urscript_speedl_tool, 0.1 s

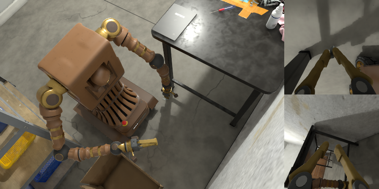R -134 1156 237, 99 3 13, -2 100 -8, 18. L -73 1616 696, -4 100 -3, -42 -4 -91, 8. Camera 1681, -16 90 41, 99 17 0

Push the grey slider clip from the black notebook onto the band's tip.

speedl(in_tool([-0.011, 0.028, 0.004, -0.08, -0.11, 0.04]), a=5) # right
rq_move(209) # right
speedl(in_tool([0.005, 0.018, -0.010, 0.00, 0.00, 0.00]), a=5) # left
rq_move(255) # left
